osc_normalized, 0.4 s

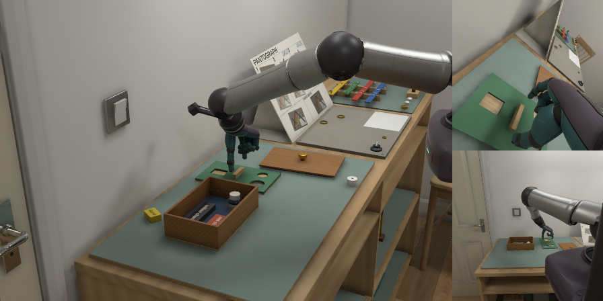R 641 -63 67, 0 0 -100, -20 -98 0, 48, tips 15 3 124, 15 90 125, 6 43 74, -10 40 66, -21 39 60. Base. Camera 266 1434 768, 24 -88 -40, -97 -26 -2

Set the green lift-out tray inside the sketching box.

[0.001, 0.007, -0.120, 0.000, 0.000, 0.000, 0.16, 0.000, 0.036, 0.000, 0.000, -0.043, 0.000, 0.000, 0.000, 0.000, 0.000, 0.000, 0.000, -0.002, 0.000, -0.006, 0.000, 0.000, 0.000]
